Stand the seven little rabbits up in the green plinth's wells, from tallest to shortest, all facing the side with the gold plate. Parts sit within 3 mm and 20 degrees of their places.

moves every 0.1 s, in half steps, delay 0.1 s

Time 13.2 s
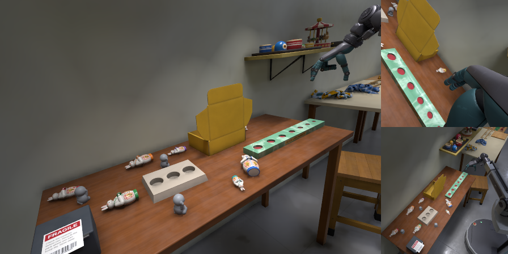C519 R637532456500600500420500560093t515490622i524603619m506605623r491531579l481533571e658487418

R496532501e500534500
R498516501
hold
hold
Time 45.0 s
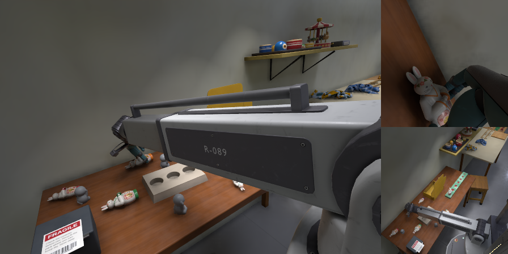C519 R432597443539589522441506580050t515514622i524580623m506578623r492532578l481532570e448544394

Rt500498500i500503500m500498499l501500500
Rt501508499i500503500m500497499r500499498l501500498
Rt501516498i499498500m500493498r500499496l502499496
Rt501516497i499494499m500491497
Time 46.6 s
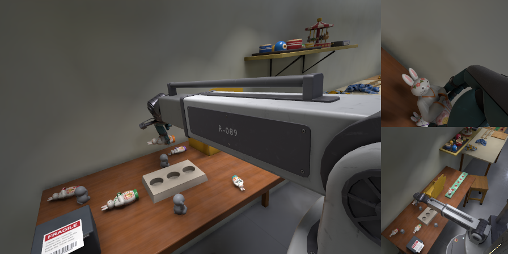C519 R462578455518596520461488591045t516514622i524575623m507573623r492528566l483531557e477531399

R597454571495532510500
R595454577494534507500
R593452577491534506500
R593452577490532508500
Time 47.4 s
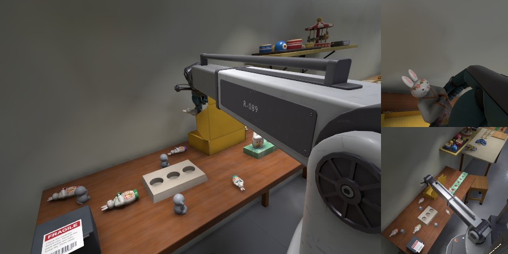C519 R504559486508600503507496600045t514514622i524574623m507574623r492528564l483531556e505512430

R613474559497518519500t501520496r500501499
R614476556497518520500
R617478551500518522500
R619480546501516523500
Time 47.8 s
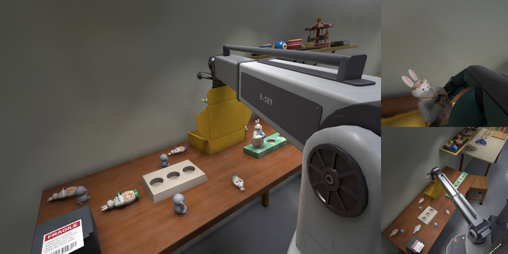C519 R528554499493600500521502598045t514514622i524574623m507574623r492529564l483531556e528506445

R622486536504516526500
R625496524507518529500
R625516507512520532500
R622532488519520531500
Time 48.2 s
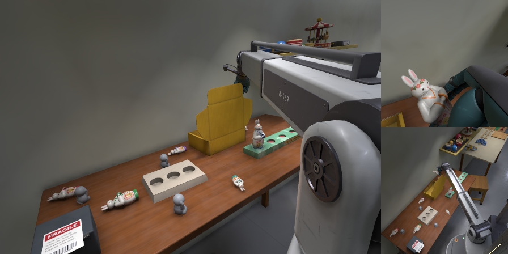C519 R554553506473596505533505594045t514514622i524574623m507574623r492529564l483531556e556505451

R612546462524522534500
R596554439527526537500
R575558417527526535500
R554556402528526532500
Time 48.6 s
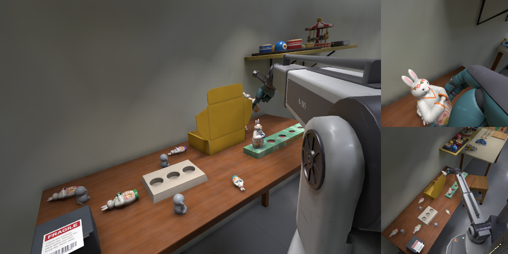C519 R577563497452583528548499588045t514514622i524574623m507574623r492529564l483531556e582520437

R534552394524526529500
R518550392522526528500
R502548392521526526500t503520495
R494546393518526525500
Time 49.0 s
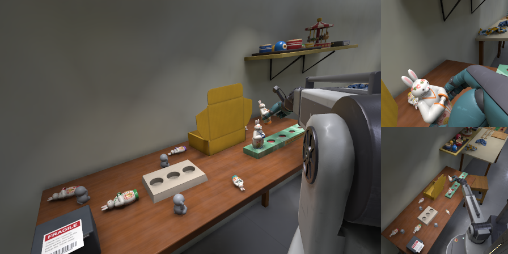C519 R583574476443564552565497576045t514514622i524574623m507574623r492529564l483531556e588539407

R488540404516524524500
R487536419513524523500
R488528442509522518500
R490520463505516513500
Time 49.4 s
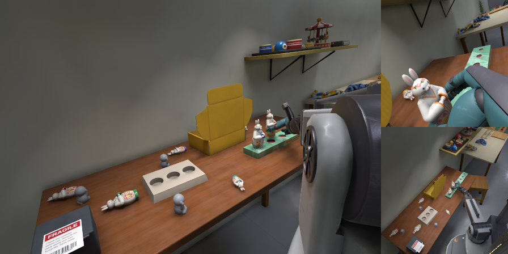C519 R582582457445547569578501562045t515514622i524575623m507574623r492529564l483531556e581552383

R493510483502508506500
hold
hold
R498498501
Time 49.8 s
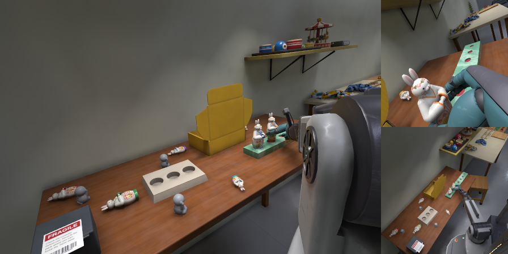C519 R581584453447544573582503558045t515514622i524575623m507574623r492529564l483531556e578556377

hold
R496502501503500503500t501519496m499485495
R497508503507498506500
R497510503506498504500
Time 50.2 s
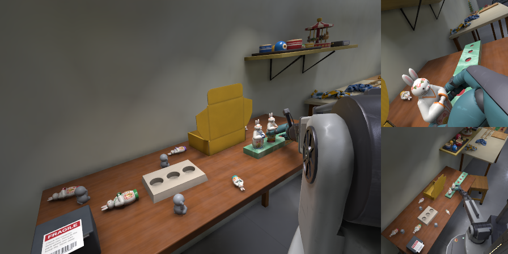C519 R581584454446542573581503558045t515514622i524575623m506574623r492529564l483531556e578556377

R498510501
R497510499
R500510500
R500510500
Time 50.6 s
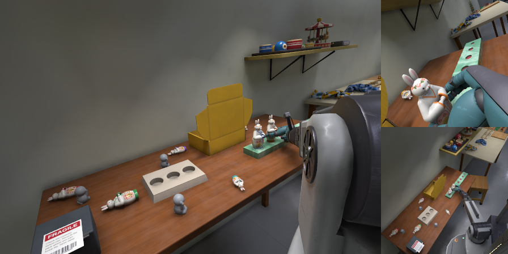C519 R581587454445540574581503559045t515514622i523575623m506574623r492529564l483531556e578560377

R498510501
hold
hold
hold
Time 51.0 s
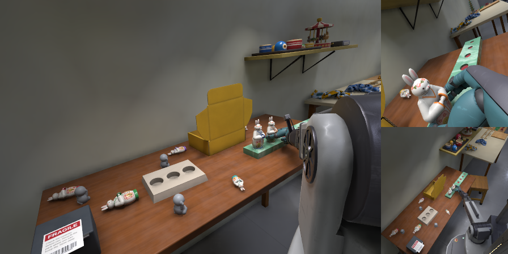C519 R581588454445540574581503559045t515514622i523575623m506574623r492529564l483531556e579561378

R498500501t500512498i500497499m500491497
Rt500502500i500499500m500498500r500500499
Rt500499500i500501500m500501500r500500499
Rr499500500
Rt500499500i500501500m500501500r499500500
Ri500502500r500501500
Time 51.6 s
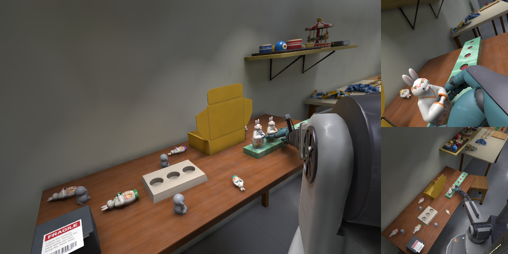C519 R581588454445540574581503559048t515512623i524576623m506576623r492529564l483531556e579561378

Rt500496500i500505500m500504500r501500500
Rt500493499i500509500m500511499r500500504l500501504
Rt500492499i500510500m500512499r500499506l500500505
Rt500497500m500508500r499502509l500501510
Rt500501500m500503500l500500505
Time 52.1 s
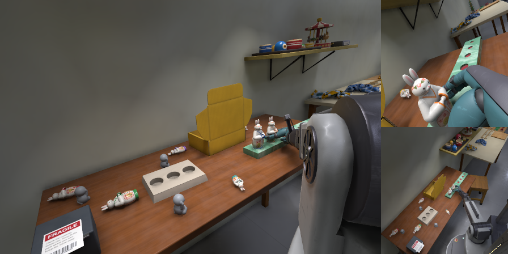C519 R581588454445540574581503559064t515506622i524584623m506585623r492528568l482531559e579561378

Rt500503500r499502505l500501508
Rr500501503l500501506
Rr500501503
R500498496
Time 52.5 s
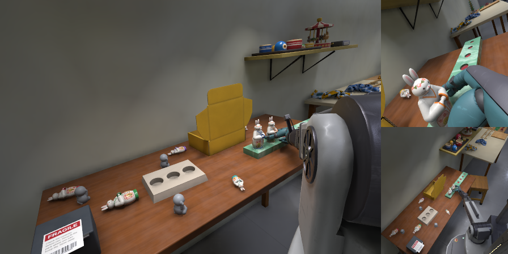C519 R581588454445540574581503559065t515507622i524588623m506588623r491531576l482531568e579561378

R508496486r500500501
R515494477
R516494476
R512494480
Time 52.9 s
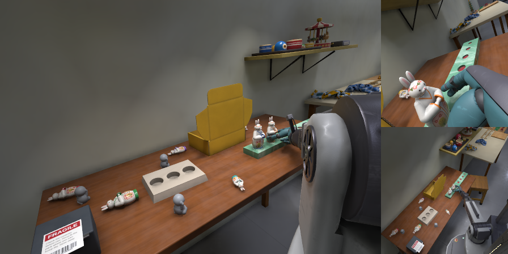C519 R583588451445540574581503559065t515508622i524588623m506588623r491531578l482532570e580561375

R506498489
hold
hold
R500486494504494499500t500498500i500502500m500502500
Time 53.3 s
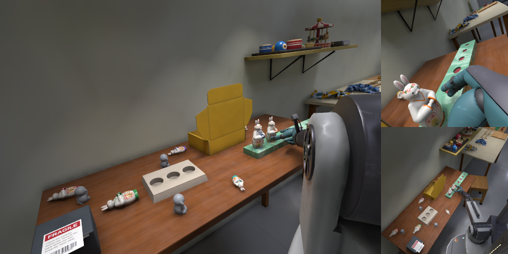C519 R585587448445540574581503559065t515508622i524588623m506588623r491531578l482532570e581560373

R502470484507488495500t500494500i500505499m500505500
R502450471509478494500t500491500i500508498m500509500
R496432463512468493500t500489500i500510498m500511500
R477418453515456490500t500491500i500508498m500509500
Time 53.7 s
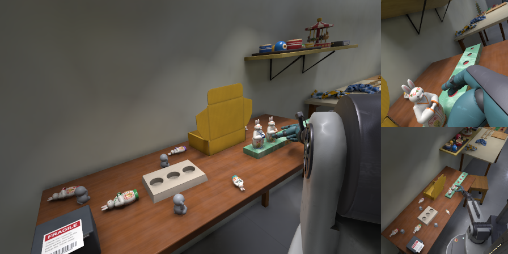C519 R585581445440538570575499566075t515503622i524592622m506592623r491531578l482532570e585557370

R456410448516446487500
R432418452515442488500
R411430460512440487500
R392452467508440486500
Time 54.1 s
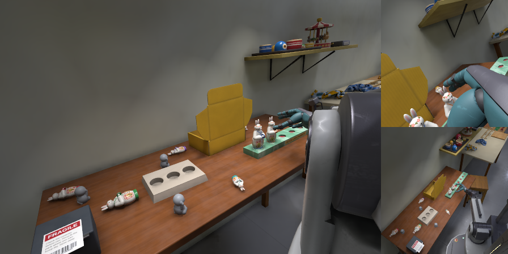C519 R576564434421538549547485587091t515494622i524600620m506601623r491531578l482532570e591546364

R383474471501442487500
R378496473496448484500
R374512474493452483500
R375524476491456482500
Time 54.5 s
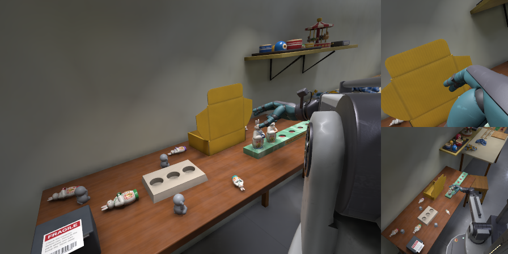C519 R552558426413547515506481598092t515494622i524600620m506601623r491531578l482532570e585538369

R375532476487460479500
R375536476487464477500
R376538476488468475500
R375538476489472472500
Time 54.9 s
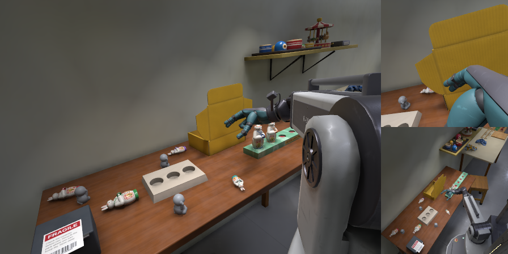C519 R526564419421559485475491596092t515494622i524600620m506601623r491531578l482532570e568536376

R374538474488474470500
R372538475491478467500
R372536475494484464500
R373532477500490461500
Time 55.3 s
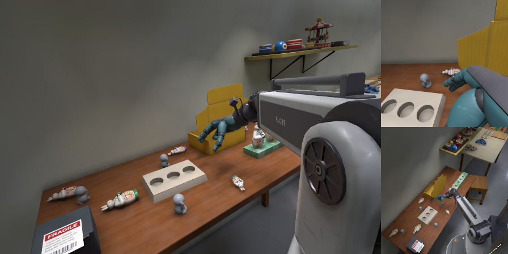C519 R501573412440573467457506590092t515494622i524600620m506601623r491531578l482532570e545534380

R376528476505494459500
R380526474510498460500
R388522471514502460500
R394516466519502460500
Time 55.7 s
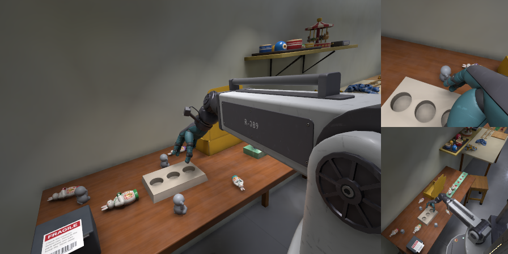C519 R476580407466588466456517588092t515494622i524600620m506601623r491531578l482532570e516531377

R402512459523502461500
R408510452527500464500
R413510448529498465500
R416510445530494462500
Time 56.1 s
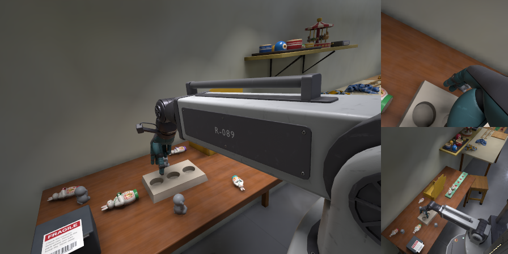C519 R456583398493598482461514591092t515494622i524600620m506601623r491531578l482532570e488529364

R419510442529490459500
R425510441526486457500
R435506448523484461500
R450504461518484465500
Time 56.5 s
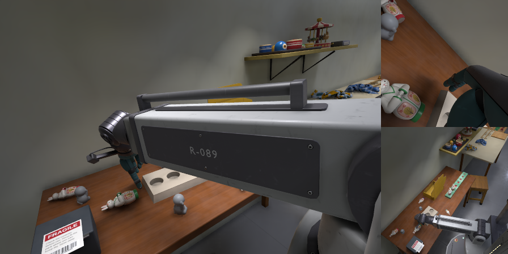C519 R439585386523597504458506590092t515494622i524600620m506601623r491531578l482532570e463531346

R469504476514488471500
R487502488507494484500
hold
R501500502
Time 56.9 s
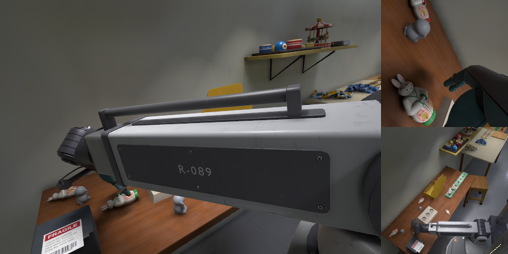C519 R433585380541590517451505587092t515494622i524600620m506601623r491531578l482532570e451534338

hold
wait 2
R501500504
hold
R501502504
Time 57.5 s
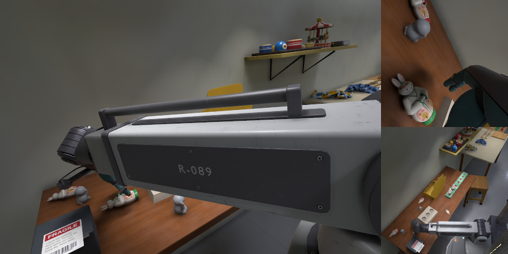C519 R433585380541590517451505587092t515494622i524600620m506601623r491531578l482532570e451534338

hold
hold
hold
R498506501500498500500t500503500i500497501m500497500
R496514501t500507500i500494502m500494500
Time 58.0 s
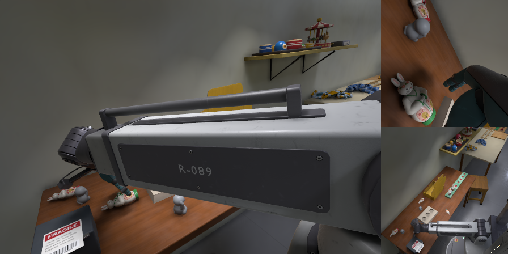C519 R433586381541590517451505587092t515494622i524600620m506601623r491531578l482532570e451534338

R496526501t500510500i500491502m500490500
R496538501502500499500t500511500i500489502m500489500
R496542501t500511500i500489501m500489500
R498538501t500510500i500490501m500489500
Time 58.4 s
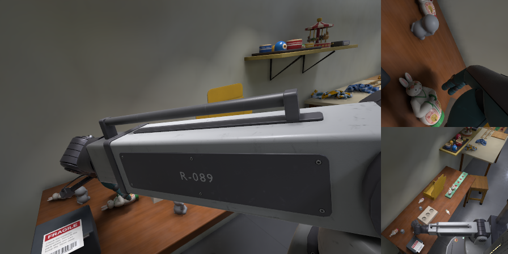C519 R432592381541589518451505587070t515505622i524589623m506590623r491531578l482532570e450539338

R498528501t500508500i500490500m500489500
R499514503t500506500i500490500m500488500
R501506502t500505500i500491500m500488500
Rt500506500i500495500m500495500
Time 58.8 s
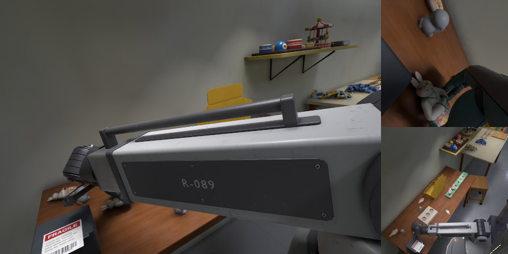C519 R432597381541589518451505587047t515514622i524577623m506576623r491531578l482532570e450544338

Rt500504500i500499500m500495500
Rt501503499i500497500m500497499r500500498
Rt502509498i499493499m500493498r500499496l501500497
Rt502515497i499490499m500491497l502499496
Rt502516497r500499496
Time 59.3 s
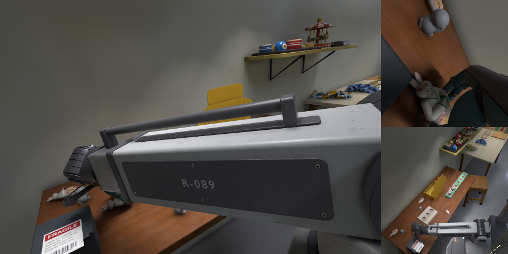C519 R432597381541589518451505587043t515515622i524573623m506573623r491531577l482532569e450544338

Rt502519496i499489499m500488497r500499496l502499496
R501498502t502520496r500499496l501499496
R501488502r500499496l501499496
R502474506498502501500r500499496l501499496
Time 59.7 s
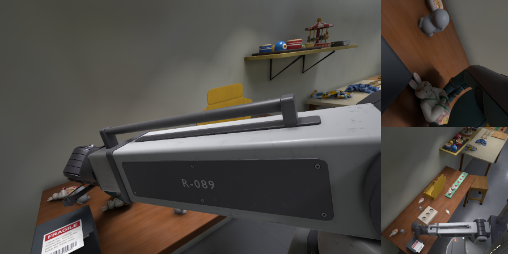C519 R432597381541589518451505587040t515515622i523571623m506571623r492530573l484530564e450544338

R511456523500508504500i500492498r500499496
R524442544500516506500
R542440567499522509500t501521495r500499496l500501499
R555446586499526509500
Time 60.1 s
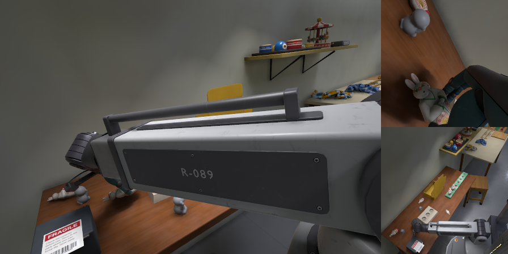C519 R435588385539591515456504590040t516515622i524570623m507570623r492529569l484529560e452537342

R564458597499526509500r500499496l500501499
R570470601499524509500t500520496r500500496l500501499
R575476604499524509500
R575480604498524507500
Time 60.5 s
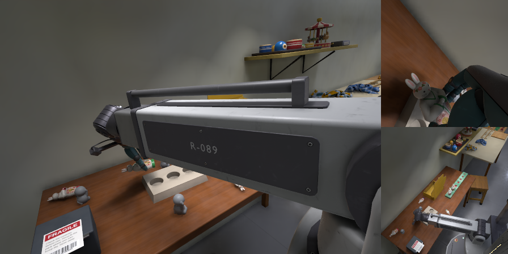C519 R447579404535594507473503596040t516515622i524570623m507571623r492528566l483530558e460529359

R575482604498522507500
R577484603498522507500
R577482603498522507500
R575480604496522506500
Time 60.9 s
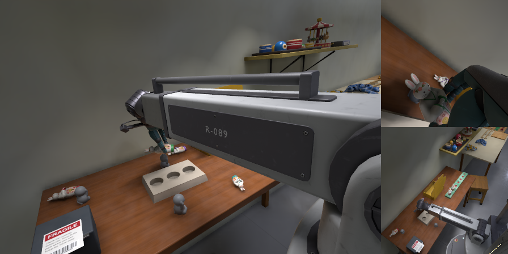C519 R464575426529596499490504599040t515515622i524570623m507571623r492528565l483531557e471525380

R576480601496522506500
R576480601497524508500
R577476598495522509500
R579474598495522509500
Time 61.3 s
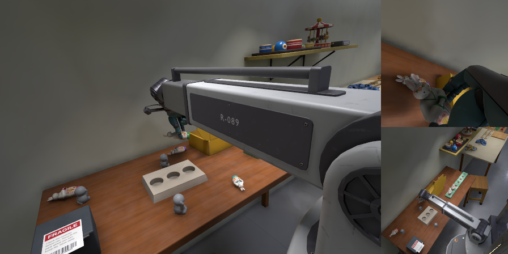C519 R480571448523597491507507600040t515515622i524570623m507571623r492528565l483531557e483520402

R582472594495520510500
R585472591495520510500
R590472587496520512500
R595474583497518514500
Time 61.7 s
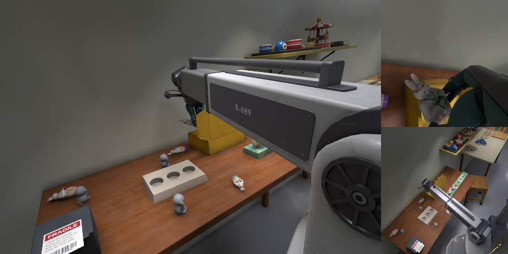C519 R497566468513598484521513597040t515515622i524570623m507571623r492528565l483531557e497514425

R598476580498518516500t502520496r500501498
R601476576500516517500
R604480573501516519500
R604482569501516519500
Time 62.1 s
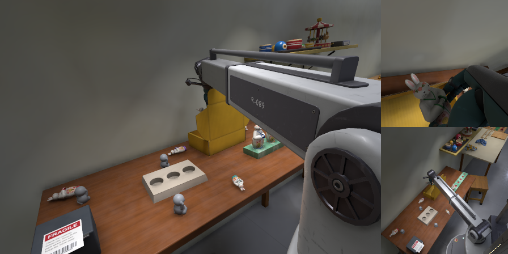C519 R518561486499598480532519593040t515515622i524570623m507571623r492529565l483531557e518508444

R607486563504516520500
R613488557507516523500
R618498544512518525500
R621508530517518528500
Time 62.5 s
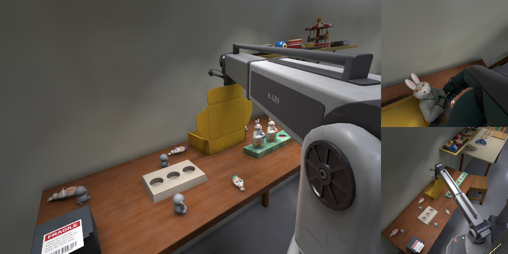C519 R541558500481597483539523589040t515515622i524570623m507571623r492529565l483531557e544505457

R623524506522520530500
R619536481530520531500
R611542454534522532500
R601546434535522529500
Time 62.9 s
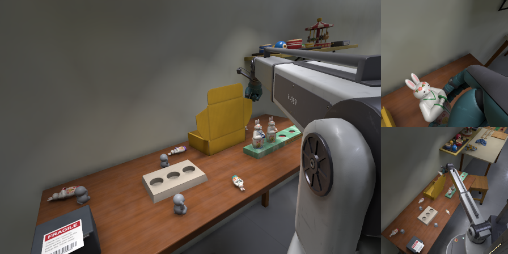C519 R567563503458591502547519586040t515515622i524570623m507571623r492529565l483531557e574514451

R593546418537524528500
R583544409537526528500
R572546405539530528500
R561546403538532526500
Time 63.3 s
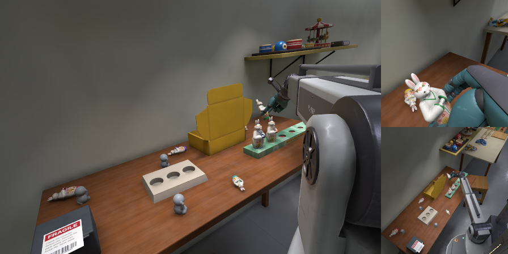C519 R587572488443575534558508581040t515515622i524570623m507571623r492529565l483531557e594533423

R545544411534532525500
R531538426528532523500
R514532447522528517500
R501524465515520511500
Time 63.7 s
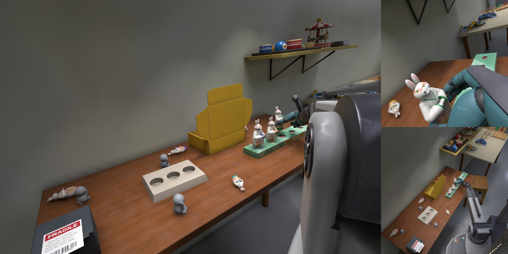C519 R598581470443551564575502566040t515515622i524570623m507571623r492529565l483531557e597552396

R496514484507510508500
R497504497501504504500
hold
hold
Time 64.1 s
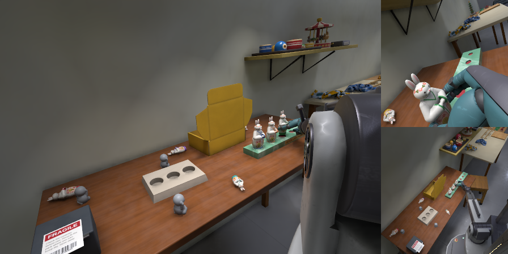C519 R599584466447543573581502558040t515515622i524570623m507571623r492529565l483531557e594558390

hold
hold
R497496499
R495494498
R495496498
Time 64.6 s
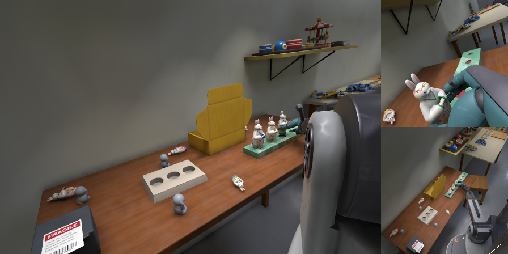C519 R599584466447543573581502558040t515515622i524570623m507571623r492529565l483531557e594557390

hold
hold
hold
R500502500501500502500
R500506500501498504500t503520496m499489497r499500498
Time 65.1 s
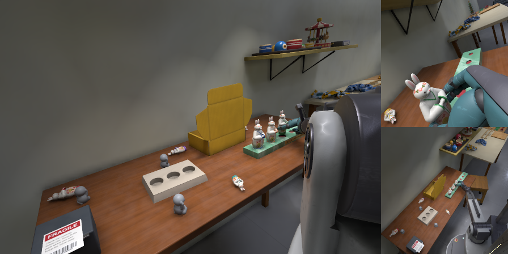C519 R599584465447543573581502558040t515515622i524570623m507571623r492529565l483531557e593557390

R502510499500498506500
R502510499
R500510500
R500510500
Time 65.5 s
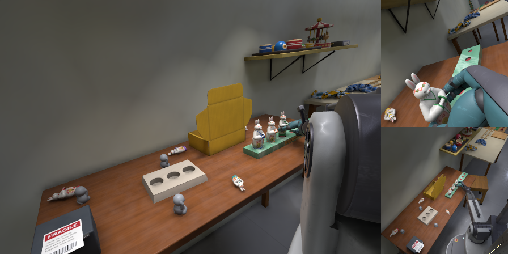C519 R599586465445541573581505559040t515515622i524570623m506571623r492529564l483531557e595559390

R500510500
R497508499
R497508499
R497506499
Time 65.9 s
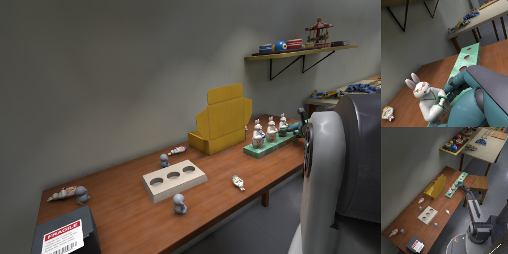C519 R599588465445541573581505559040t515515622i524570623m506571623r492529564l483531557e595561390

R498504501
R498500501
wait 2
Rt501513498i499495500m500493498r500500499l501500500
Rt500503500i500499500m500498500l501500500
Rt500499500i500501500m500501500r499500500l500500501
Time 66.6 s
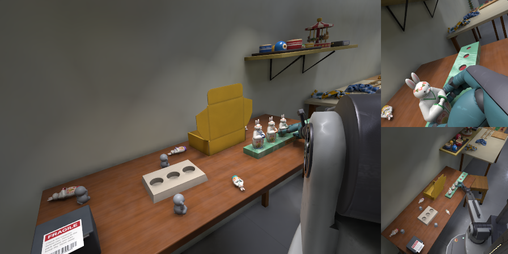C519 R599589465445541573581505559040t516515622i524570623m506570623r492529564l483531557e595562390

Rr499500500l500500501
Rt500500499i500501500m500501500r499500500
Rt500499500i500501500m500501500r500500499
Rt500496500i500504500m500504500l501500500
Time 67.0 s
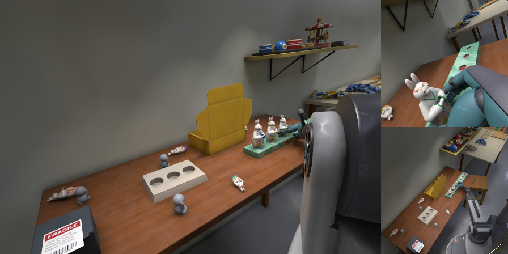C519 R599589465445541573581505559044t516513622i524572623m507572623r491529565l482531557e595562390

Rt500494500i500510500m500510499r500500503l501500504
Rt500493499i500513500m500513499r500501507l500500504
Rt500495500i500511500m500511500r500501505l500501509
Rt500498500r500501503l500500505
